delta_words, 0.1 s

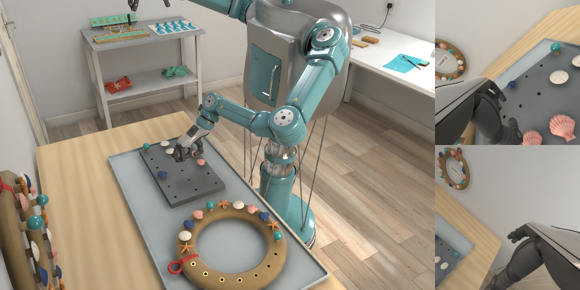R -225 285 1232, 0 100 0, -89 0 -45, 96, tips 15 -12 123, 21 106 124, 4 106 125. L -102 748 981, -1 100 -1, 80 2 60, 26, tips 17 -18 106, 16 -75 107, 7 -44 74. Base. Camera 820, 0 57 82, 100 0 0

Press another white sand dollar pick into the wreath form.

R right 0 L left 33 away 41 cw 1 open 1t500500500i500500500m500500500
